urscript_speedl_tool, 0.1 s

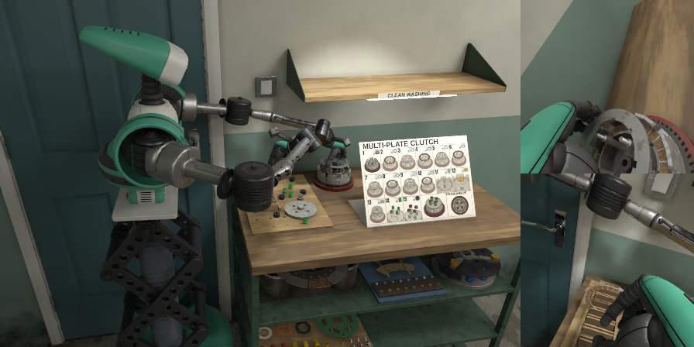R 34 587 1232, -44 89 12, -9 -18 98, 4, tips 15 33 124, 15 61 126, 7 44 74, -10 41 66, -22 39 60. L 312 715 1532, -1 99 12, -67 8 -74, 96, tips 15 18 119, 21 -114 120, 4 -110 123, -13 -107 122, -28 -105 102. Base. Camera 801, 0 44 90, 100 0 0

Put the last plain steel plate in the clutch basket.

speedl(in_tool([0.000, 0.000, 0.000, 0.00, 0.00, 0.00]), a=5) # right
rq_move(243) # right
set_thumb([0.000, 0.000, 0.000]) # right
set_index([0.000, 0.000, 0.000]) # right
set_middle([0.000, 0.000, 0.000]) # right
set_ring([0.000, 0.000, 0.000]) # right
set_little([0.000, 0.000, 0.000]) # right
speedl(in_tool([0.002, 0.000, 0.029, 0.00, 0.00, 0.00]), a=5) # left
rq_move(0) # left
set_thumb([0.000, 0.000, 0.000]) # left
set_index([0.000, 0.000, 0.000]) # left
set_middle([0.000, 0.000, 0.000]) # left
set_ring([0.000, 0.000, 0.000]) # left
set_little([0.000, 0.000, 0.000]) # left
set_base([0.000, 0.000, 0.00])
